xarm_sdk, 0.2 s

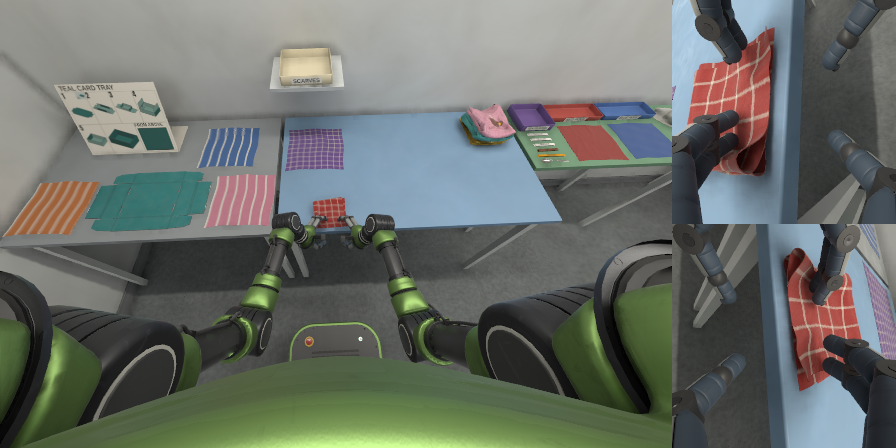R 541 -50 761, 60 50 -62, 72 -1 69, 72, tips 0 -45 146, 12 44 147, -12 44 147. L 547 30 747, 54 -52 -67, -77 1 -63, 83, tips 0 51 146, 12 -49 147, -12 -50 146. Base. Camera 98 -3 1634, 48 -2 -88, -4 -100 0
right.set_servo_cartesian([540.9, -49.9, 760.7, 131.8, -21.5, 111.8])
right.set_gripper_position(486)
right.move_thumb(0.0, -45.4, 145.9)
right.move_index(11.5, 44.2, 146.9)
right.move_middle(-11.5, 43.5, 146.5)
left.set_servo_cartesian([547.1, 30.5, 746.5, -136.4, -23.1, -111.5])
left.set_gripper_position(561)
left.move_thumb(0.0, 50.5, 145.7)
left.move_index(11.5, -49.3, 147.0)
left.move_middle(-11.5, -50.2, 146.4)
base.move(0.0, 0.0, 0.0)

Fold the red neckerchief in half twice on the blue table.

right.set_servo_cartesian([542.5, -50.0, 767.8, 133.8, -22.3, 111.0])
right.set_gripper_position(521)
right.move_thumb(0.0, -48.4, 145.9)
right.move_index(11.5, 47.2, 146.9)
right.move_middle(-11.5, 46.0, 146.6)
left.set_servo_cartesian([546.9, 30.5, 745.7, -136.6, -23.3, -111.4])
left.set_gripper_position(549)
left.move_thumb(0.0, 50.0, 145.7)
left.move_index(11.5, -49.1, 146.9)
left.move_middle(-11.5, -45.7, 147.3)
